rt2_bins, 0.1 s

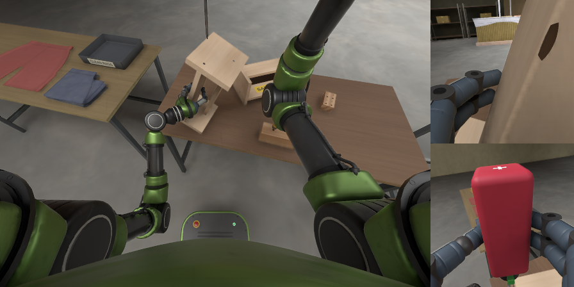R 490 18 662, 58 80 -15, 81 -59 2, 35, tips 0 -23 143, 12 29 147, -12 29 147. L 633 72 239, 94 -35 0, -35 -92 -16, 12, tips 0 19 144, 12 -8 145, -12 -12 146. Base. Head 0 60. Camera 103 0 700, 49 0 -87, 0 -100 0

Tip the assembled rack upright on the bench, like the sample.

0 128 128 128 128 128 128 216 128 128 128 128 128 128 128 128 128 128 128 132 141 123 128 255 128 128 128 128 128 128 128 128 128 128 128 128 128 128
